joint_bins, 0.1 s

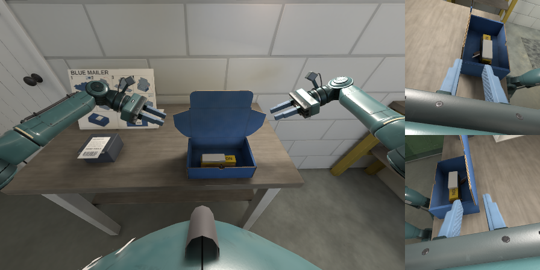R joints 72 45 -61 46 132 -95 -90, 568 -281 1037, -2 88 -47, 100 3 1, 33. L joints 66 46 -61 76 128 -72 -71, 541 152 1032, 0 -87 -49, -100 0 1, 33. Torso joints 416. Base. Head 0 43. Camera 112 0 1349, 73 0 -68, 0 -100 0

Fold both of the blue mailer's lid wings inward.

128 128 128 129 128 128 128 77 128 127 128 126 128 127 127 78 128 128 128 128 128 128
